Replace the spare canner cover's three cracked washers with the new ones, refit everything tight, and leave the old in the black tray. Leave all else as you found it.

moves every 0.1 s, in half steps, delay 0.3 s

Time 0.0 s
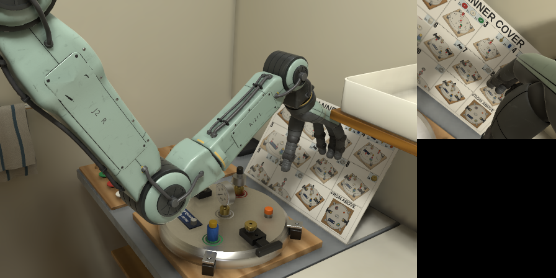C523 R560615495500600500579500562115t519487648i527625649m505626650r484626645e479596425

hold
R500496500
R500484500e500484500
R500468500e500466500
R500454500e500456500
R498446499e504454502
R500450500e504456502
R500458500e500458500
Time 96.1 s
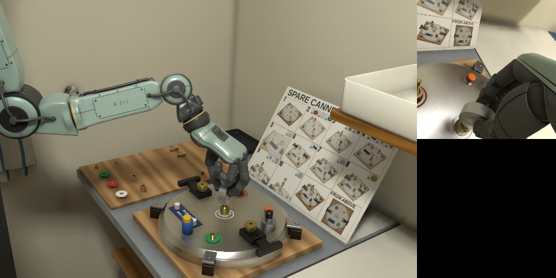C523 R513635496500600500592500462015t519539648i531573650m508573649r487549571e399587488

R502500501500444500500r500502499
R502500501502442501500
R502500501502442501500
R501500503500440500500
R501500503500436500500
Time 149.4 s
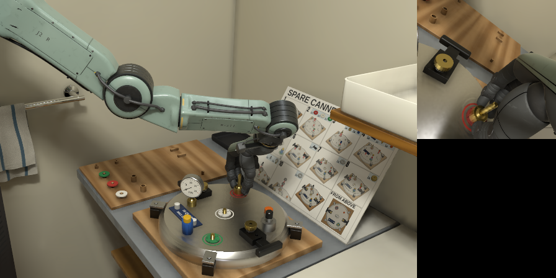C523 R525649522500600500459501591019t521536648i530578650m508569648r486551567e458577490

R497502496500572500500t499500500i501498500r500499506
R497502496501574498500i501497500r500500504
R496500498501576498500i500498500
R497500501500574500500r500500501
R498502499500570500500
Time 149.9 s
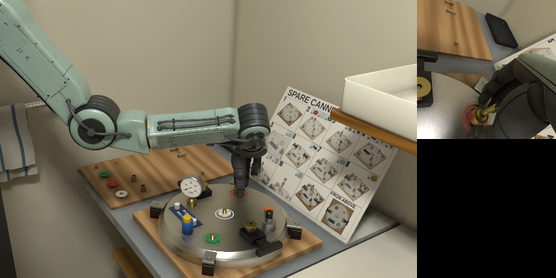C523 R525649521499600499519501598032t520531648i530583650m508580649r487548577e439594487

R498502499498566499500
R498502499498564499500
R497500501498562499500
R497502501498562499500
R497502501498560499500
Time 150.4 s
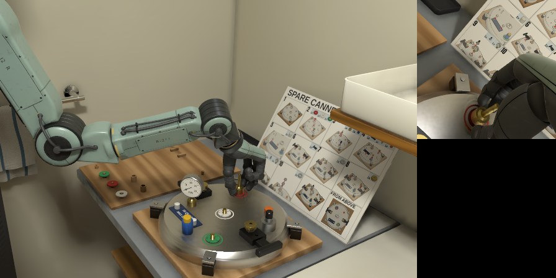C523 R524649521499600500573501569031t519531648i530581650m508581649r486548579e420604489

R500500500498560499500
R500502500498560499500
R497502501500560500500
R497500501500562500500
R497500501497564501500
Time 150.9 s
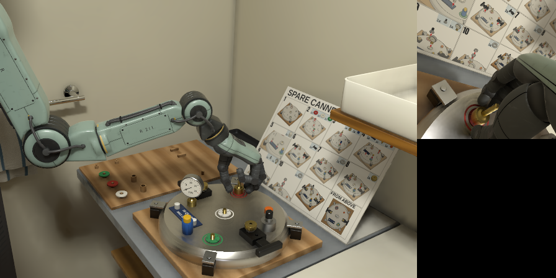C523 R524649520500600500599500511031t519531648i530581650m508581649r486548579e412606492

R498502504497566501500
R500500504499570502500
R501500503499574502500
R499500502499576502500
R499500502499578502500
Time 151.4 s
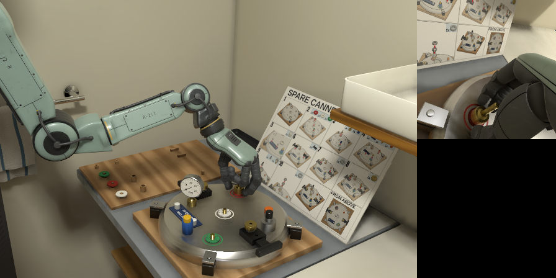C523 R523649520500600500588500452031t519531648i530581650m508581649r486548579e415605499

R500500504499580502500
R501500503498578504500
R499498502500572504500
R499498502501568503500
R499498502499564502500
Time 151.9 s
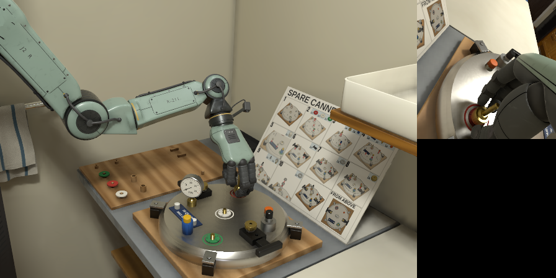C523 R523650521501600501533500406031t519531648i530581650m508581649r486548579e431595510

R500498500499558502500
R500498500502546501500
R500498500502530501500
R500498500502516501500
hold
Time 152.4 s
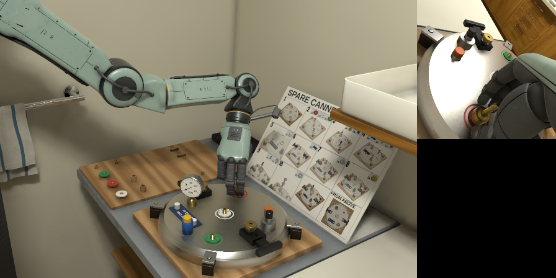C523 R523650521501600500471500404031t519531648i530581650m508581649r486548579e451577517

hold
hold
Rt500504500i500496500m500497500
R500500500500498500500m500496500
Rt500504500i500496500m500496500
R499500502500498500500t500503500i500496500m500496500
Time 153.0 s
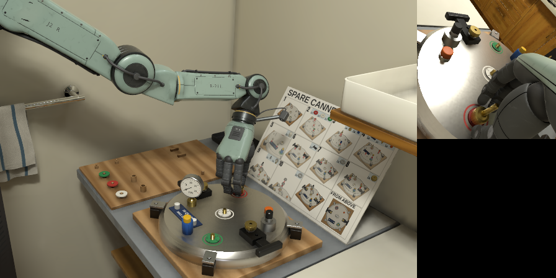C523 R523649522500600501457501410031t519531648i530581650m508581649r486548579e456571517

R499500502500496500500t500503500i500496500m500496500
R500500500500494500500t500503500i500501500m500496500
R500500500500490500500t500499500m500496500
R500500500500480500500m500496500
R498500499500468500500t500504499i500497499m500500499
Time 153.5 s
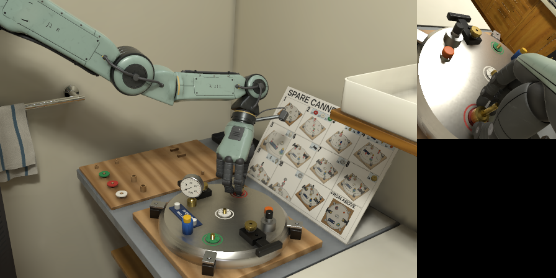C523 R523649522500600501459501409020t520536648i531576650m508574649r486548579e455572517

R498500499498454499500t501511497i499493498m500497498r500501498
R500500500498442499500t501518495i499490498m500494497r500500496
R501500498500432500500t501518495i499491498m499493497
R499500497501428498500t502519494i499489497m499491496r500500497
R499500497501424498500t503521493i498488496m499491496r500500497
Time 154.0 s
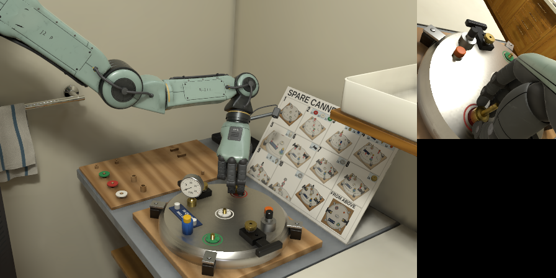C523 R523649521500600500483500401018t520537648i531576650m508571649r486548579e447581516

R501500498500420500500t503523492r500500497
R501500498498420499500i498487496m500492497r500501497
R501500498499424497500i498487496r500501497
R503500499501426498500
R503500499500428500500r500501497
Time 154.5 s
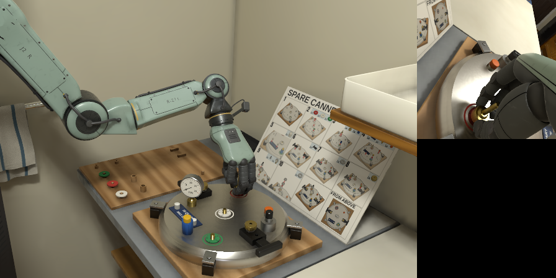C523 R523649521499600500551501414014t519539648i531576650m507569648r486548573e427598507

R503500499500432500500
R503500499503436499500
R502500501503438499500r500502499
R502500501500438500500
R502500501500438500500
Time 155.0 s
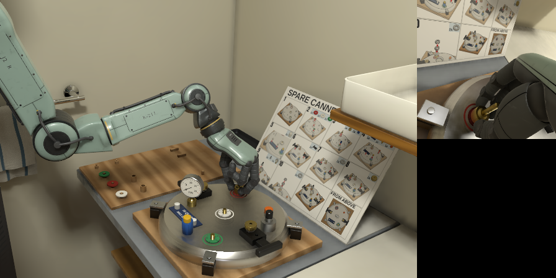C523 R523649520499600499594500467014t519539648i531575650m507569649r486550568e414605497

R502500501500438500500
R502500501500440500500
R501500503502440501500
R501500503502438501500
R501500503500436500500
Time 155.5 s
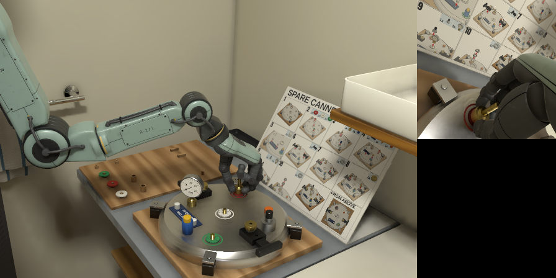C523 R524649520500600499597500525014t519539648i531575650m507569649r486552567e413606491

R501500503500432500500
R500500504500428500500
R500500504501426503500
R500500504501422503500
R500500504499422502500
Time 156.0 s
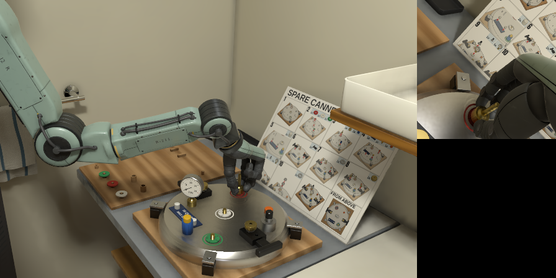C523 R524649520501600500570500571014t519539648i531575650m507569649r486552567e423602488

R498500504499426502500
R498500504499428502500
R498500504499432502500
R498500504499438502500
R496500503499448502500t504524492i497486495m500493497
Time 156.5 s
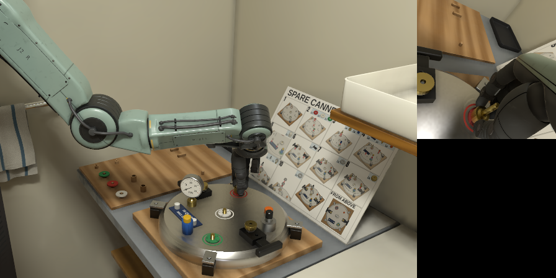C523 R525649521501600500499500600014t519539648i531575650m507569649r486552567e444590487

R496498503498462499500
R496498503498476499500
hold
hold
R499500502t502521493i498488496m500495498
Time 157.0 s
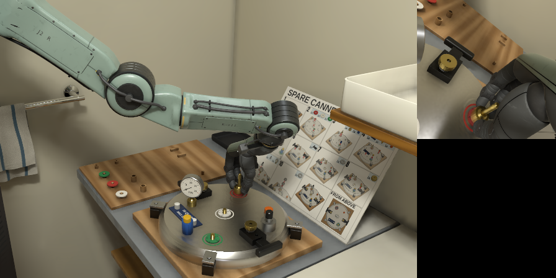C523 R525649521501600501449500586014t520538648i531575650m507568648r486552567e461573491

R500500500t501509498i499495499m500498499
R500500500499504502500t500499500i499500500m500501500
R500500500499510502500i500501500
R500500500497522501500
R500502500498534499500t500500499i500500499m500501500
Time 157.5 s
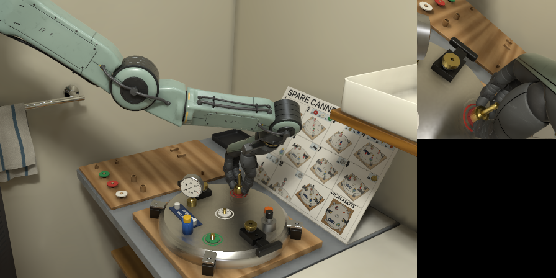C523 R525649521501600501445500584015t520538648i531576650m507569649r486552567e463571491

R498500499500546500500t500498500i500502500m500503500
R497500496500556500500t500494500i500506500m500508500r500499502
R497502496500564500500i500505500m500509500r500497507
R498502499501570498500t500497500i500502500m501507501r500497508
R498500499501572498500i500499500r500498508
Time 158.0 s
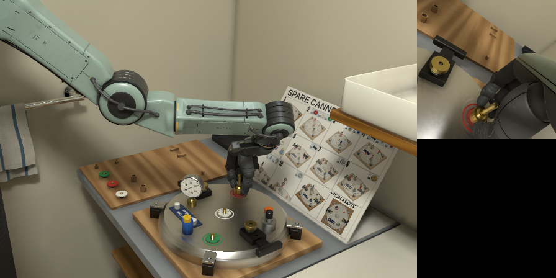C523 R525649521500600500468500595020t520535648i531578650m507571649r486552567e455580489

R496500498500576500500
R496502498500576500500m500501500r500500503
R498502499500572500500
R498500499498570499500r500500501
R498500499498568499500
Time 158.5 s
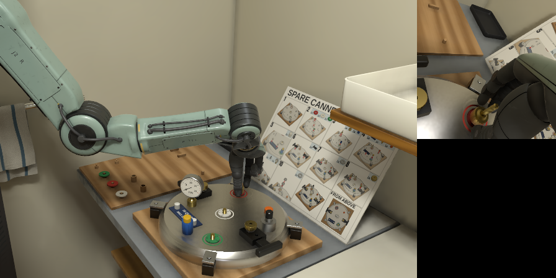C523 R525649521500600500534500594031t520531648i531581650m508580650r486548578e434597487

R497502501499564497500
R497502501499562497500
R497502501498560499500
R500502500500560500500
R500502500500560500500
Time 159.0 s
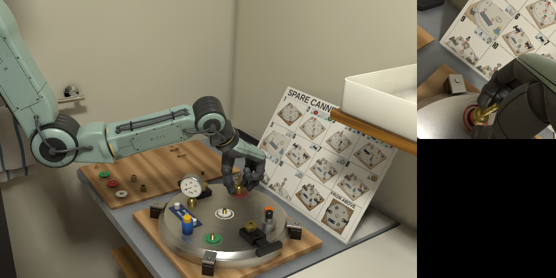C523 R524649520500600500585500553031t520531648i531581650m508581649r486548579e417605489

R497502501497560501500
R496500503497562501500
R499500502500562500500
R499500502500562500500
R499500502497566501500
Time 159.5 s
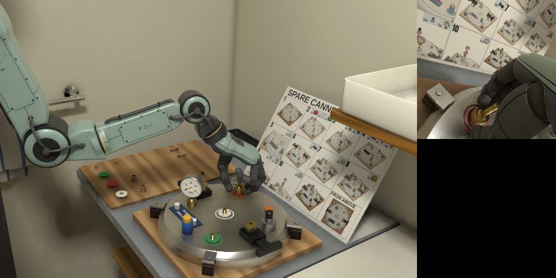C523 R524649520500600500600500498031t520531648i531581650m508581649r486548579e412606493

R499500502499570502500
R498500504499574502500
R498500504499578502500
R501500503499578502500
R501500503499578502500
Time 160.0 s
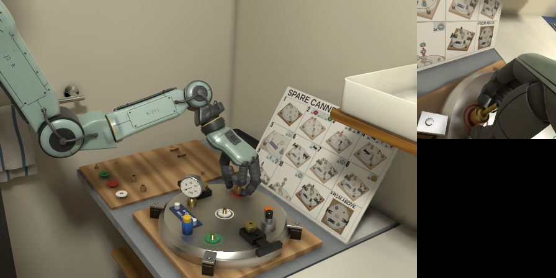C523 R523649520500600501580500440031t520531648i531581650m508581649r486548579e418603501

R499500502499578502500
R498500504501572503500
R501498503501568503500
R502498501501564503500
R500498500499558502500
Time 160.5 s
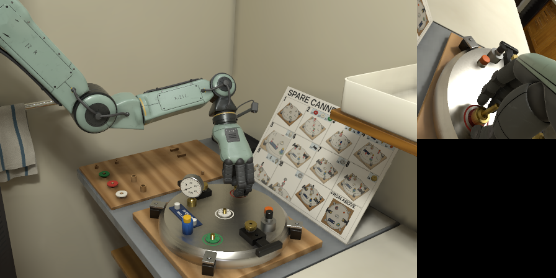C523 R523649521501600500518500402031t520531648i531581650m508581649r486548579e436591512

R500498500499544502500
R499498502502528501500
R500498500502514501500
hold
hold
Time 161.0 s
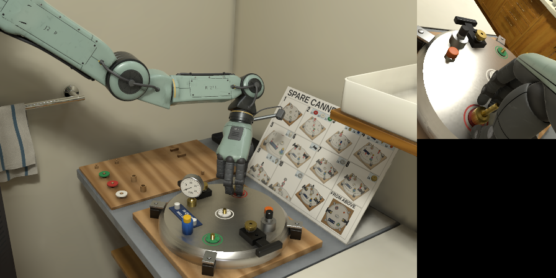C523 R523649521500600499463500407031t520531648i531581650m508581649r486548579e454574518

hold
Ri500499500m500499500
Rt500504500i500496500m500496500
R499500502500498500500i500495500
Ri500495500m500496500
R500500500500498500500t500503500i500495500m500496500
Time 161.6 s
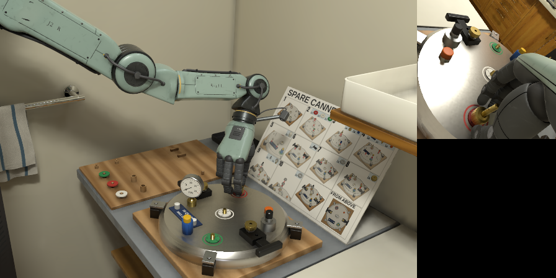C523 R523649521500600500457500410030t520531648i531580650m508580649r486548579e456571518

R500500500500498500500t500503500i499500500m500496500
R500500500500494500500t500503500m500496500
R498500499500490500500t500498500m500496500
R498500499500480500500t499500500i500498500m500501500
R500500500500468500500t501510497i500494498m500497498r500500499
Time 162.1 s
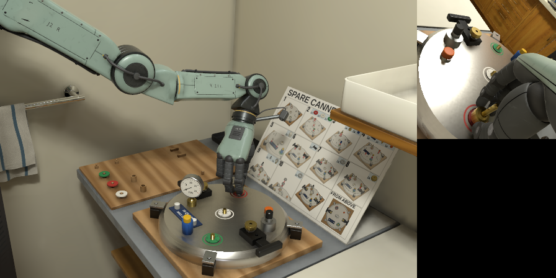C523 R523649522500600500459500409020t520536648i531577650m508574650r486548579e456571518

R498500499500454500500t501518495i499490497m500493497r500500496
R498500499500442500500t502518495i499490497m499492497
R498500499501432498500t502518495i499490497r500500496
R499500497499426497500t502520493i498488496m499492496r500500497
R499500497499424497500t502522493i498487496m500492496r500500497
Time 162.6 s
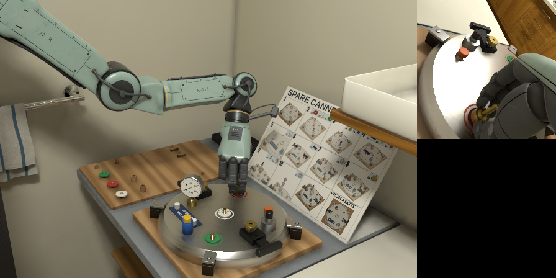C523 R523649521499600500489500401016t520538648i531575650m508571649r486549577e447581516

R501500498500422500500i498486496m500492497r500501497
R501500498500420500500t502522493r500501497
R501500498501422498500r500501497
R503500499501426498500
R503500499501430498500t502523492m500492496r500501498
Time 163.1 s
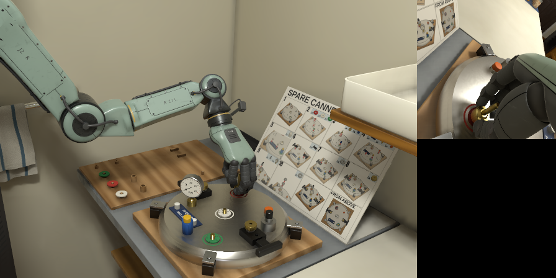C523 R523649521499600500557500418015t520539648i531575650m507570649r486549571e427598507

R503500499500432500500
R502500501500434500500
R502500501501438498500r500501499
R502500501501440498500
R502500501500438500500
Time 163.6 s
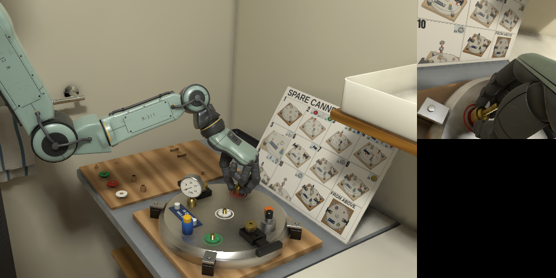C523 R523649520499600499596500473015t519538648i531575650m508570649r486551568e414605497

R502500501500438500500
R502500501502440501500
R502500501502438501500
R501500503500438500500
R501500503500438500500
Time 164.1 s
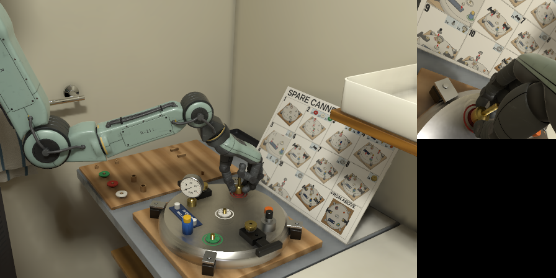C523 R524649520500600499595500531015t519538648i531575650m508570649r486551567e413606491

R501500503500434500500
R501500503499428502500
R501500503501426503500
R500500504502424501500
R500500504500422500500
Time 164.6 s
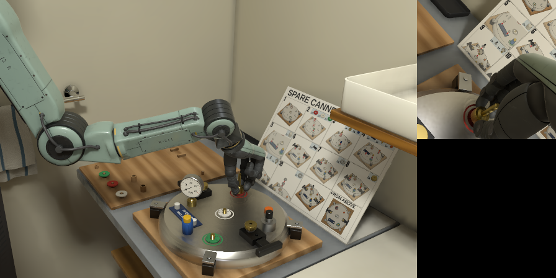C523 R524649520501600500560500580015t519538648i531575650m508570649r486551567e423602488

R498500504499424502500
R498500504499428502500
R498500504499434502500
R498498504500440500500t504523492i497486495m500493497
R498500504500448500500
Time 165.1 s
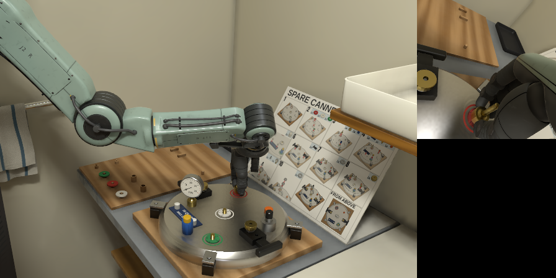C523 R525649521500600500492500600015t519538648i531574650m508570649r486551567e444590487

R496500503497462501500
R497498501497476501500
hold
R497500501
hold
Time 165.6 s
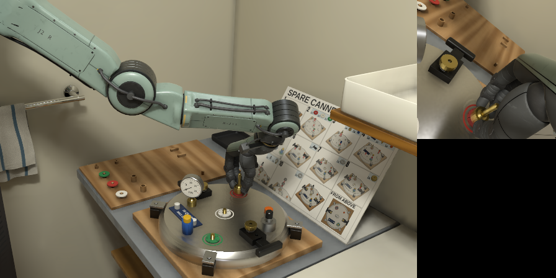C523 R525649521500600501447500585015t520538648i530575650m508569649r486551567e461573491

hold
R499500502t502515496i499491498m500496499
Rt500502500i500499500m500499500
R500500500498504499500t500499500i500501500m500501500
R500500500498510499500
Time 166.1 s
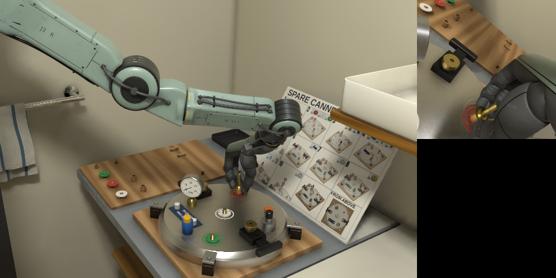C523 R525649521500600501445500584015t520538648i530575650m508569649r486551567e463571491

R500500500500522500500t500500499i500501499m500501499
R501502498500534500500t500500499m500501500
R499502497500546500500t500497500i500504500m500504500
R498500499500556500500t500494500i500506500m500509500r500498505
R496500498500564500500t500495500m500508500r500497507
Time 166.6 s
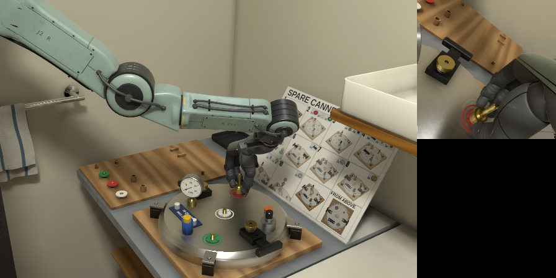C523 R525649522500600500456500590020t520535648i531577650m508571648r486551567e460574491

R499500497501570498500t500499500i500501500m500506501r500497508
R499502497501574498500r500499507
R498502499500574500500
R498500499500576500500
R498500499498574499500r500500501
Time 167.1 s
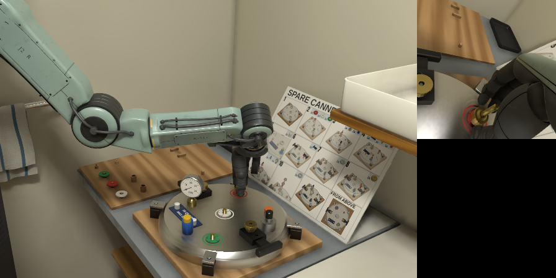C523 R525649521500600500513500599032t519530648i531582650m508580649r486548576e443591487

R496502498498570499500r500500501
R498502499501566498500
R498500499501564498500
R497500501498562499500
R499502502498560499500
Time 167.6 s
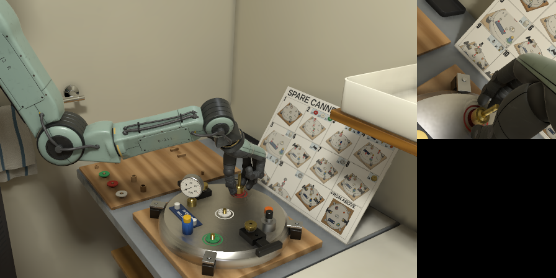C523 R524649521499600500573500568031t520531648i531581650m508581650r486548579e423603488

R499502502498560499500
R498500499497560501500
R498500499497562501500
R499502502500562500500
R499502502500560500500
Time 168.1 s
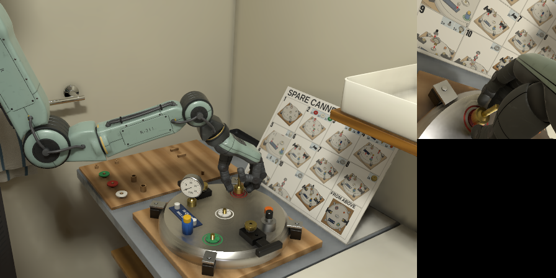C523 R524649521500600501599500516031t520531648i531581650m508581650r486548580e413606491

R499500502497562501500
R499500502497568501500
R498500504499572502500
R498500504499574502500
R499500502499576502500
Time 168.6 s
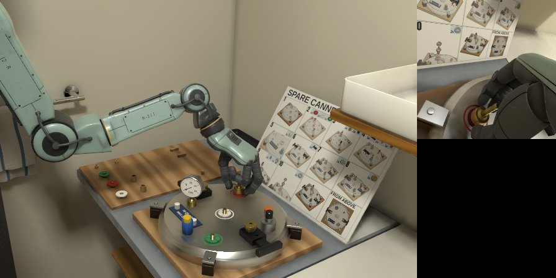C523 R523649521500600500590500457031t520531648i531581650m508581650r486548580e414605497

R499500502499578502500
R501500503499580502500
R501500503499578502500
R501498503499574502500
R499498502501570503500
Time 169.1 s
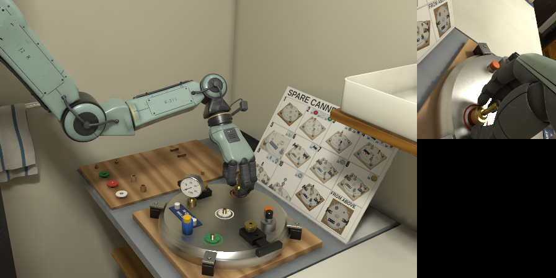C523 R523649521501600501539500408031t520531648i531581650m508581650r486548580e428597508

R499498502501564503500
R500498500501556503500
R500498500501542503500
R500498500499528502500
R500498500500514500500
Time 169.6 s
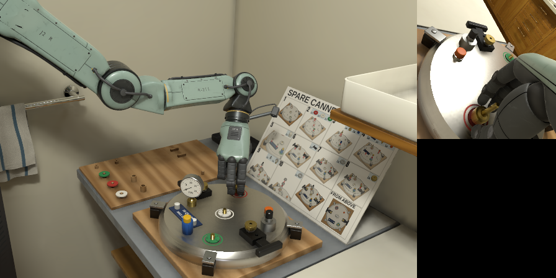C523 R523649522501600500474500403031t520531648i531581650m508581650r486548580e448580516

hold
hold
hold
R500500500500498500500i500499500m500499500
Rt500504500i500496500m500496500
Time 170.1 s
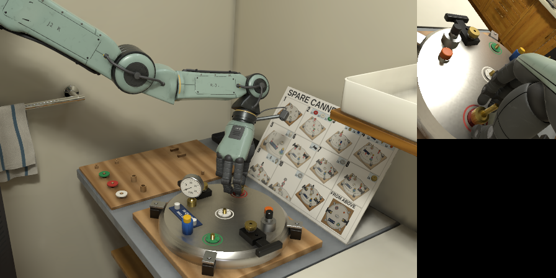C523 R523649522500600500457500410031t520531648i531581650m508581650r486548580e456571518

Ri500496500
R500500500500498500500i500496500m500496500
Rt500503500i500496500m500496500
R500500500500498500500i500495500m500496500
R499500502500494500500t500500501i500501500m500495500
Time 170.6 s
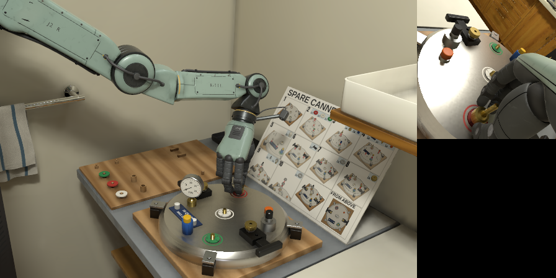C523 R523649522500600500458500409024t520535648i531578650m508577650r486548580e456571518

R499500502500490500500t500498500m500496500
R500502500500480500500m500495500
R500500500500466500500t501509498i499494499m500497499r500500499
R498500499500452500500t501518495i499489497m500494496r500500497
R500500500500442500500t502525492i498486496m499491495r500500496
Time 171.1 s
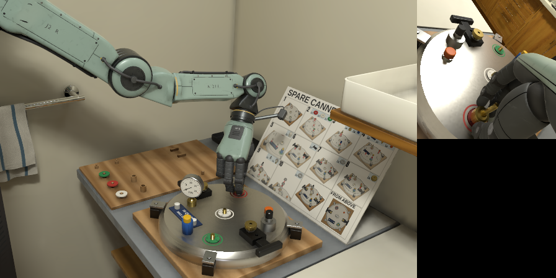C523 R523649522500600500464500407021t520535649i531577650m508571650r486548580e454573518

R501500498501434498500t502521493m499492496r500500496
R501498498501428498500t502522493i498486496m499491496r500500497
R501498498499424497500m500491496r500500497
R501500498498420499500r500501497
R501500498500420500500r500501497
